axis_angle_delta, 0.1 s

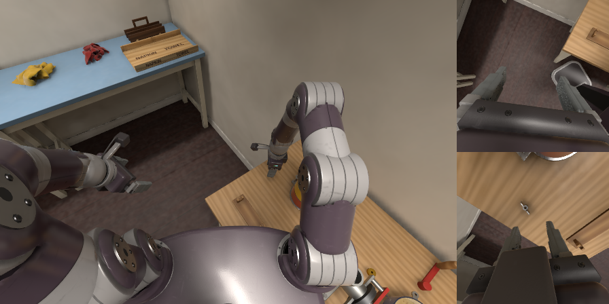R 437 -211 96, 0 0 -100, -99 15 0, 50. L 302 258 341, 42 -12 -90, -65 -73 -21, 94. Base. Head -3 56. Camera 13 -3 862, 56 -3 -83, -5 -100 0

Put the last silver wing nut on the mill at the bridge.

right position: 0.1 -0.1 -0.1; rotation: 0.00 -0.01 -1.00 3.2
left position: 0.0 0.0 0.0
base: 0.0 0.0 0.0
